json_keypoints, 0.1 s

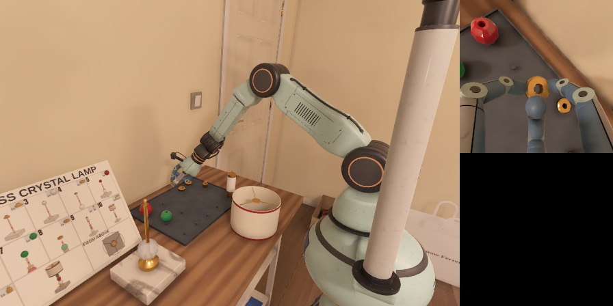R 682 3 92, 54 26 -80, 34 -94 -7, 28, tips 0 -22 136, 18 15 149, 18 -10 95. Base. Camera 13 726 612, 46 -81 -35, -86 -51 7
{"arm": {"points": [616.4, -27.6, 187.7, 673.4, 25.7, 93.4, 689.9, -19.5, 90.2], "thumb": [0.0, -22.4, 136.2], "index": [17.6, 15.4, 149.3], "middle": [17.9, -10.2, 95.3]}, "base": [0.0, 0.0, 0.000]}

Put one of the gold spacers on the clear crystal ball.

{"arm": {"points": [594.9, -1.6, 215.8, 650.6, 47.4, 119.9, 663.2, 16.7, 117.4], "thumb": [0.0, -16.3, 133.3], "index": [9.2, 4.9, 145.0], "middle": [17.8, -10.2, 95.6]}, "base": [-0.1, 0.1, 0.000]}
